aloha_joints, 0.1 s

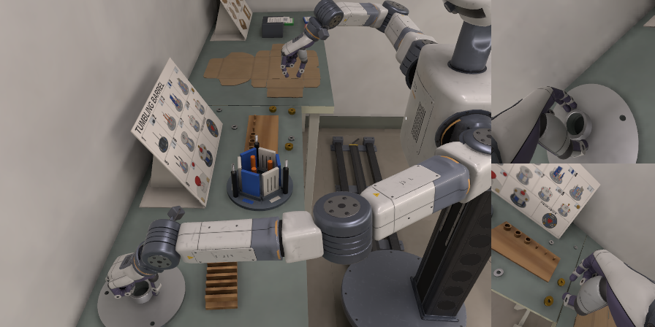R joints 105 89 -86 130 -102 77 -137, 440 -352 174, 0 0 -100, 100 0 0, 13, tips 15 27 124, 15 66 126, 6 43 74, -10 40 66, -21 40 59. L joints 88 36 -100 36 105 -46 -11, 775 404 30, 0 0 -100, -99 13 0, 60, tips 15 -9 124, 24 -84 125, 6 -85 125, -10 -40 66, -21 -39 60. Torso joints 626. Base. Camera 455 856 771, 11 -77 -63, -99 -10 -5
[1.543, 0.630, -1.749, 0.627, 1.835, -0.802, -0.196, 0.63, 0.015, -0.009, 0.124, 0.024, -0.084, 0.125, 0.006, -0.085, 0.125, -0.010, -0.040, 0.066, -0.021, -0.039, 0.060, 1.833, 1.547, -1.496, 2.273, -1.782, 1.342, -2.393, 0.13, 0.015, 0.027, 0.124, 0.015, 0.066, 0.126, 0.006, 0.043, 0.074, -0.010, 0.040, 0.066, -0.021, 0.040, 0.059, 0.626, 0.000, 0.000, 0.000]

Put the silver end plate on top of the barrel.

[1.534, 0.627, -1.744, 0.620, 1.835, -0.797, -0.201, 0.54, 0.015, -0.014, 0.124, 0.024, -0.079, 0.125, 0.006, -0.080, 0.125, -0.010, -0.040, 0.066, -0.021, -0.039, 0.059, 1.833, 1.547, -1.496, 2.273, -1.783, 1.342, -2.393, 0.13, 0.015, 0.027, 0.124, 0.015, 0.066, 0.126, 0.006, 0.043, 0.074, -0.010, 0.040, 0.066, -0.021, 0.040, 0.060, 0.626, 0.000, 0.000, 0.000]
